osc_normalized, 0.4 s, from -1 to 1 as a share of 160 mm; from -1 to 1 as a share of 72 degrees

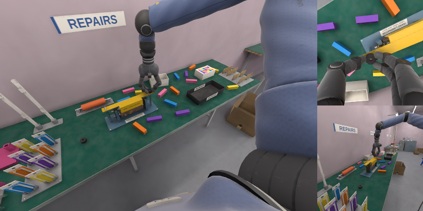R 711 -202 913, 0 1 -100, 31 95 1, 19, tips 0 -22 176, 15 20 177, -15 19 177. Base. Camera 132 -35 1371, 66 -26 -71, -36 -93 0

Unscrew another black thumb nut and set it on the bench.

[0.006, 0.000, 0.001, -0.003, -0.008, 0.577, 0.94, 0.000, 0.000, 0.000, 0.000, 0.000, 0.000, 0.000, 0.000, 0.000, 0.000, 0.000, 0.000]
